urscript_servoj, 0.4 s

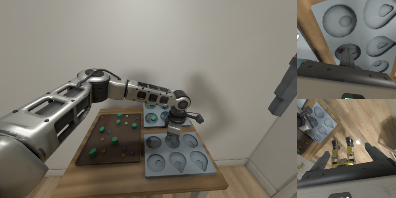R joints 141 37 -102 102 -47 101 -115, 344 -138 334, 0 0 -100, 0 -100 0, 110. L joints 95 24 -108 85 96 -75 -28, 487 93 20, 0 0 -100, -100 -5 0, 0. Torso joints 330. Base. Camera 121 40 430, 78 39 -49, 44 -90 0
servoj([2.4525, 0.6457, -1.7754, 1.7790, -0.8196, 1.7621, -2.0077]) # right
rq_move(0) # right
servoj([1.6561, 0.4129, -1.8777, 1.4815, 1.6790, -1.3062, -0.4836]) # left
rq_move(255) # left
set_torso([0.330])
set_base([0.000, 0.000, 0.0000])

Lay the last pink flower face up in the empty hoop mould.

servoj([1.6737, 0.4218, -1.8663, 1.5014, 1.6872, -1.3244, -0.4750]) # left
set_base([0.000, 0.000, -0.0003])
